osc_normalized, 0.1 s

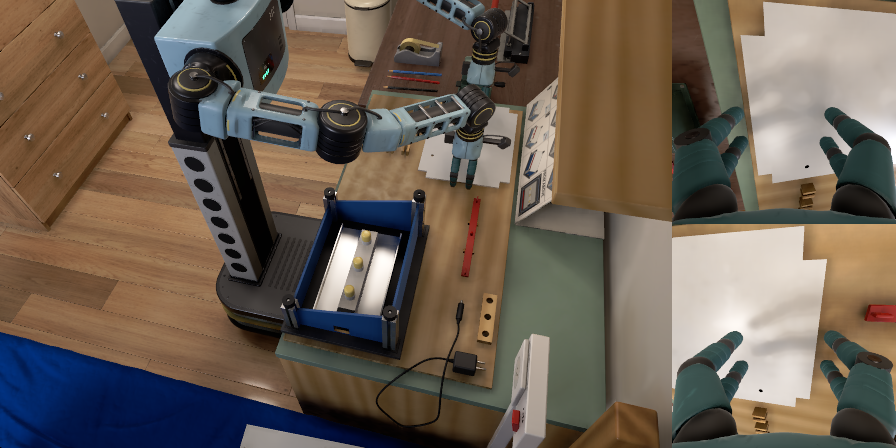R 571 16 841, 0 16 -99, -1 -99 -16, 85, tips 19 -51 131, 19 50 131, -19 50 131, -19 -50 131. L 572 239 841, 0 -17 -99, -1 -99 17, 84, tips 19 50 131, 19 -50 131, -19 -50 131, -19 50 131. Base. Camera 587 -896 1793, -23 56 -79, 96 27 -9

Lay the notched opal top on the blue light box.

[0.002, 0.002, -0.011, 0.000, 0.000, 0.000, -0.52, 0.000, 0.000, 0.000, 0.000, 0.000, 0.000, 0.000, 0.000, 0.000, 0.000, 0.000, 0.000, -0.002, -0.003, -0.010, 0.000, 0.000, 0.000, -0.51, 0.000, 0.000, 0.000, 0.000, 0.000, 0.000, 0.000, 0.000, 0.000, 0.000, 0.000, 0.000, 0.000, 0.000, 0.000]
